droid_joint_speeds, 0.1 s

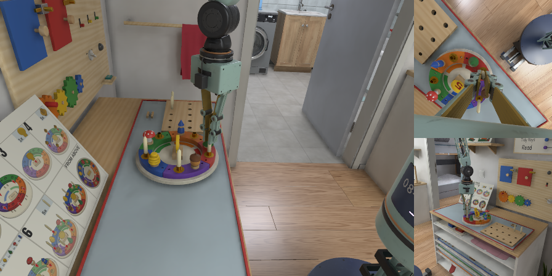R joints 27 46 122 1 12 -67, 597 -288 120, 0 0 -100, -64 77 0, 10. Torso joints 160. Base. Camera 669 435 557, -7 -85 -52, -100 5 6

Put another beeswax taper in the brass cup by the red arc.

[0.00, 0.04, 0.01, 0.00, -0.04, 0.00, 0.97, 0.000, 0.000, 0.000, 0.00]
